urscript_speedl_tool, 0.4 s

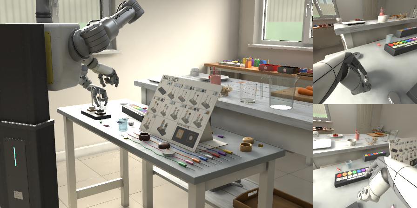R -252 336 2017, 8 88 48, 99 0 -17, 32, tips 13 18 134, 16 84 135, 7 47 80, -11 43 71. L -346 511 2316, 20 87 -46, -92 0 -40, 15, tips 15 -29 135, 16 -73 136, 7 -47 80, -11 -43 71. Base. Camera 529, 0 22 98, 100 0 0

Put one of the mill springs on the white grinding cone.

speedl(in_tool([0.000, 0.000, 0.000, 0.00, 0.00, 0.00]), a=5) # right
rq_move(177) # right
set_thumb([0.000, 0.000, 0.000]) # right
set_index([0.000, 0.000, 0.000]) # right
set_middle([0.000, 0.000, 0.000]) # right
set_ring([0.000, 0.000, 0.000]) # right
speedl(in_tool([0.000, 0.000, 0.000, 0.00, 0.00, 0.00]), a=5) # left
rq_move(251) # left
set_thumb([0.004, -0.020, 0.000]) # left
set_index([0.003, 0.021, 0.000]) # left
set_middle([0.000, 0.000, 0.000]) # left
set_ring([0.000, 0.000, 0.000]) # left
set_base([0.000, 0.000, 0.000])
